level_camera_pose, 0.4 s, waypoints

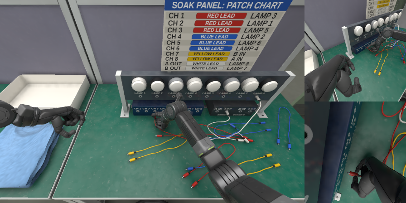R 6 647 474, -79 45 41, 47 88 -7, 0, tips 17 37 106, 18 59 107, 6 45 62, -10 43 56, -22 42 51. L -273 458 282, 46 86 -21, -32 -6 -95, 13, tips 17 -27 106, 18 -66 108, 6 -43 75, -10 -40 66, -22 -39 60. Base. Head 0 47. Camera 1485, 0 73 68, 100 0 0
R501662369421545541547588493000t500500500i500500500m500500500r500500500l500500500 L432614320546586479468494405013t500500500i500500500m500500500r500500500l500500500 B500500500 E500500

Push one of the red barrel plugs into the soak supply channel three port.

R502662373421545541547588492000t502509496i501492496m500499501 Ll501500500
